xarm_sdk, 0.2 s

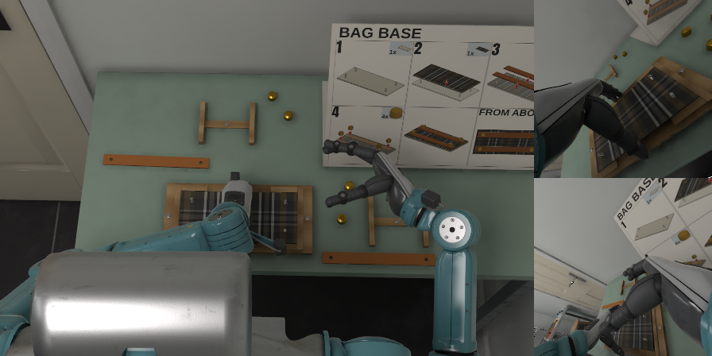R 433 -211 188, -1 100 -5, 97 0 -26, 96, tips 15 -12 123, 21 106 124, 4 106 125. L 407 -52 34, -2 5 -100, -100 0 2, 96, tips 16 14 123, 21 -109 123, 4 -108 124. Base. Camera -52 -124 1310, 39 2 -92, 3 -100 -1
right.set_servo_cartesian([433.4, -211.0, 187.8, -100.7, -74.7, 11.0])
right.set_gripper_position(850)
right.move_thumb(15.0, -12.0, 123.1)
right.move_index(21.2, 105.6, 124.3)
right.move_middle(4.0, 106.3, 125.3)
left.set_servo_cartesian([406.8, -51.9, 33.8, 178.8, 2.7, -90.0])
left.set_gripper_position(850)
left.move_thumb(15.5, 13.6, 122.5)
left.move_index(21.3, -108.5, 123.0)
left.move_middle(3.9, -108.0, 124.1)
base.move(0.0, 0.0, 0.0)

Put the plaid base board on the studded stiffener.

right.set_servo_cartesian([433.3, -211.0, 187.9, -100.7, -74.8, 11.0])
left.set_servo_cartesian([407.8, -51.8, 41.8, 178.8, 2.7, -90.0])
left.move_thumb(14.9, 14.0, 122.3)
left.move_index(21.1, -108.1, 123.8)
left.move_middle(3.9, -107.0, 124.1)
base.move(-0.1, -0.2, 0.0)
